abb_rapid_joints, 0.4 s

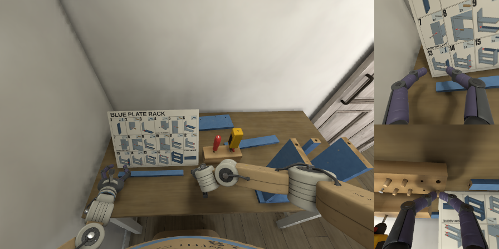R joints 40 10 -86 77 -26 -66 22, 405 -81 55, 50 -3 -86, 4 100 0, 2, tips 0 -7 145, 0 12 146. L joints -6 24 -44 86 43 -18 103, 420 304 91, 89 14 -43, 2 -97 -25, 39, tips 0 28 146, 0 -28 146. Torso joints 677. Base. Camera 93 -2 744, 66 -2 -75, -4 -100 0
T_ROB_R: MoveAbsJ [40.1,10.5,-85.8,76.7,-26.3,-66.3,21.9], vmax, fine, tool0;
T_ROB_R: g_MoveTo 2.1;
T_ROB_R: Set_thumb [0.0,-6.8,145.5];
T_ROB_R: Set_index [0.0,11.9,145.7];
T_ROB_L: MoveAbsJ [-6.2,23.7,-44.3,85.8,42.7,-18.0,103.1], vmax, fine, tool0;
T_ROB_L: g_MoveTo 38.7;
T_ROB_L: Set_thumb [0.0,27.5,145.6];
T_ROB_L: Set_index [0.0,-27.8,146.3];
Set_torso [676.8];
Set_base [0.0,0.0,0.0];

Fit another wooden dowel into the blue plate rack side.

T_ROB_R: MoveAbsJ [39.7,11.1,-83.4,79.1,-28.5,-68.1,22.0], vmax, fine, tool0;
T_ROB_R: g_MoveTo 0.0;
T_ROB_R: Set_thumb [0.0,-1.9,143.5];
T_ROB_R: Set_index [0.0,4.0,142.8];
T_ROB_L: g_MoveTo 38.9;
T_ROB_L: Set_thumb [0.0,27.1,145.7];
T_ROB_L: Set_index [0.0,-28.4,146.3];
Set_base [0.2,0.1,0.0];
